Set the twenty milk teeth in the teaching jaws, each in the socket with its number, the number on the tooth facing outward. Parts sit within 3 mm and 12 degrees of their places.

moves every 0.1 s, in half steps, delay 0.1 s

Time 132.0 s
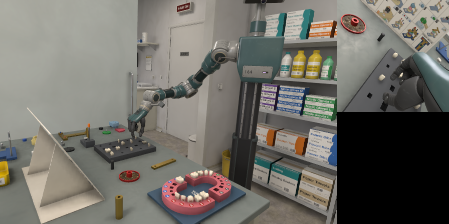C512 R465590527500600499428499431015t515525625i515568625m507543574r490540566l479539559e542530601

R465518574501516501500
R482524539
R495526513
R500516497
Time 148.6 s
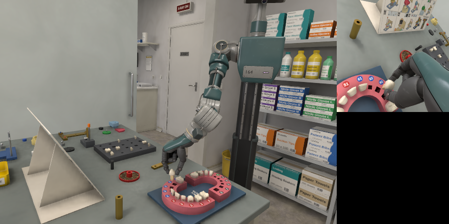C512 R513588424500600500403500525007t515532624i515563626m506545563r490543556l478542551e555545499

R503528503501500499500
R504530502
R503530500
R503530500
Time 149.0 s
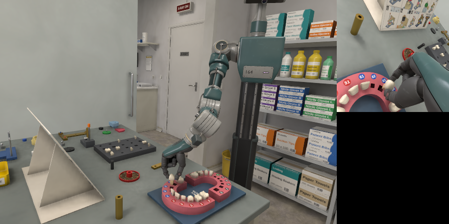C512 R513594424501600501403500525007t515532624i515563626m506545563r490543556l478542551e556545499

R503524500
R504518502
R504512502
R504508502
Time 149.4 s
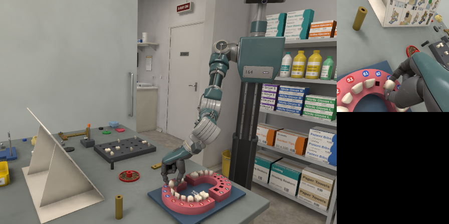C512 R513599424501600501403500525007t515532624i515563626m506545563r490543556l478542551e556545499

hold
hold
hold
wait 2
R503498503
